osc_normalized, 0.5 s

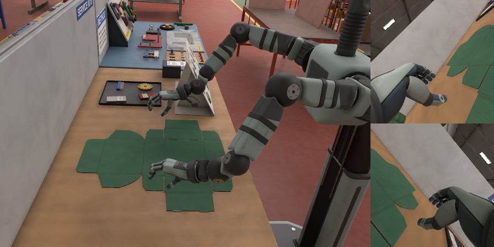R 686 -187 98, 51 12 -85, 84 16 52, 48, tips 12 9 105, 18 69 106, 3 70 105, -10 71 102. L 662 259 96, 47 -20 -86, -79 32 -52, 48, tips 12 -9 105, 18 -69 106, 3 -70 105, -10 -71 102. Base. Camera 675 1050 747, -8 -87 -49, -100 5 7

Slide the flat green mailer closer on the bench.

[0.063, -0.115, -0.104, 0.005, -0.072, 0.023, -0.20, 0.000, 0.000, 0.000, 0.000, 0.000, 0.000, 0.000, 0.000, 0.000, 0.000, 0.000, 0.000, 0.153, -0.082, -0.090, -0.027, -0.083, -0.047, -0.19, 0.000, 0.000, 0.000, 0.000, 0.000, 0.000, 0.000, 0.000, 0.000, 0.000, 0.000, 0.000, 0.000, 0.000, 0.000]
